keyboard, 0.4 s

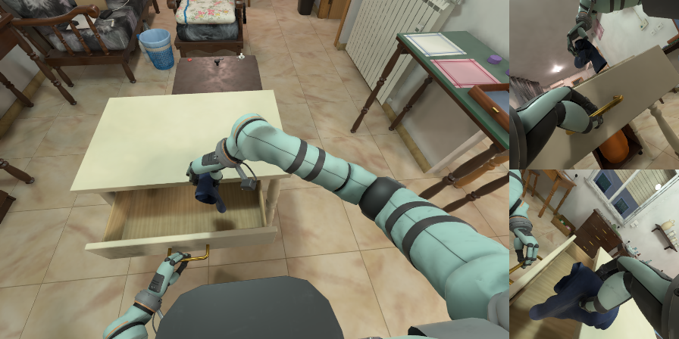R -116 467 268, -14 99 0, -99 -14 3, 26, tips 12 18 105, 18 56 105, 4 57 105. L -186 660 123, 41 71 56, -5 64 -77, 0, tips 14 -40 102, 17 -48 104, 4 -37 102. Base. Head -6 49. Camera 1355, 1 83 55, 100 -1 0

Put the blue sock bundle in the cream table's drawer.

R> a10 s12 x3 L> d2 s17 thumb -1 0 0 index 0 -1 1
